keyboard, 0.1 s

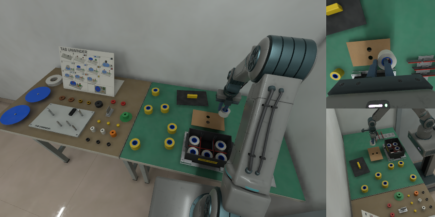R 331 630 534, 0 100 1, 97 0 -22, 19. Base. Camera 1570, 0 76 65, 100 0 0

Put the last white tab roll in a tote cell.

> a16 r4 s22 x1
